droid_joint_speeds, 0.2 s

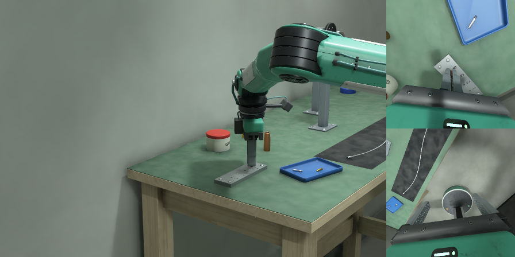R joints 116 12 -91 80 -66 98 -111, 578 24 311, 0 0 -100, 0 -100 0, 110. L joints -30 105 8 88 104 -68 84, 488 658 28, 0 0 -100, -99 10 0, 4. Torso joints 581. Camera -1054 969 599, 95 -10 -29, -11 -99 -1

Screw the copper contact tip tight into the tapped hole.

[0.00, 0.00, 0.00, 0.00, 0.00, 0.00, 0.00, 0.00, -0.07, -0.08, 0.16, 0.00, -0.10, -0.09, -1.95, 0.96, 0.000]
